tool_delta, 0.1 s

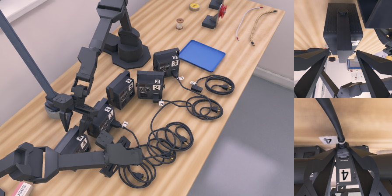R -171 889 440, -68 66 32, -43 0 -90, 25. L -263 789 487, -25 73 -64, 89 -8 -44, 55. Camera 928, 0 78 63, 100 0 0

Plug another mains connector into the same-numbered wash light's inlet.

R500500500500500500490 L500500505500500500499
